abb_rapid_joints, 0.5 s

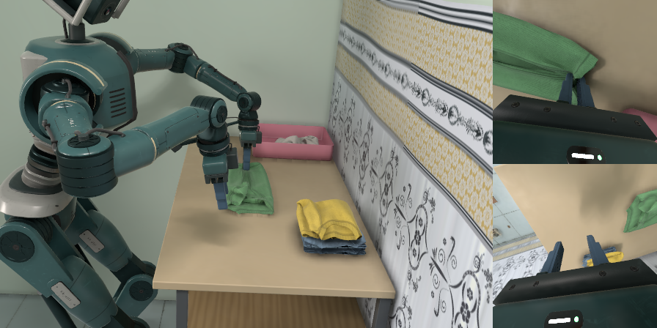R joints 82 73 -77 128 -92 81 -121, 384 -250 153, 18 17 -97, 4 98 18, 46. L joints 86 55 -106 93 93 -66 36, 477 283 16, 1 -14 -99, 0 99 -14, 10. Torso joints 342. Base. Camera 343 -1298 646, 8 93 -37, 100 -6 6
T_ROB_R: MoveAbsJ [82.0,72.8,-77.4,128.4,-92.0,81.2,-121.2], vmax, fine, tool0;
T_ROB_R: g_MoveTo 45.6;
T_ROB_L: MoveAbsJ [86.0,55.4,-105.5,93.1,93.2,-66.1,35.9], vmax, fine, tool0;
T_ROB_L: g_MoveTo 10.4;
Set_torso [342.5];
Set_base [0.0,0.0,0.0];

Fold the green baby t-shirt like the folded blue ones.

T_ROB_L: MoveAbsJ [85.9,54.7,-105.5,93.2,93.0,-66.0,36.8], vmax, fine, tool0;
T_ROB_L: g_MoveTo 7.4;
Set_base [0.0,-0.1,0.0];
